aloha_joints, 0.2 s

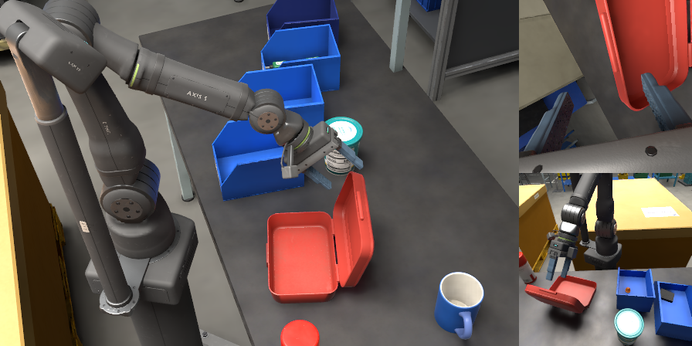R joints 80 0 116 -13 22 -80, 80 -462 264, 3 -68 -73, -15 72 -68, 77. Camera -906 -539 1311, 67 17 -73, 19 -98 -6
[1.403, -0.005, 2.028, -0.221, 0.379, -1.394, 0.70]

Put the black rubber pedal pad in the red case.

[1.240, -0.022, 2.061, -0.464, 0.417, -1.102, 0.69]
